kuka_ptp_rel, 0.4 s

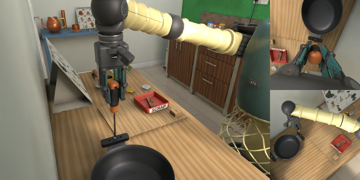R joints 106 2 93 43 98 104 -46, 939 79 253, 0 -1 -100, 100 -2 0, 31. Torso joints 479. Base. Camera 1088 576 531, -36 -81 -46, -92 40 0

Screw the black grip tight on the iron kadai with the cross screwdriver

PTP_REL {A1 -0.29, A2 0.10, A3 0.66, A4 -0.16, A5 -0.50, A6 0.29, A7 -40.48}
GRIP(21.0)
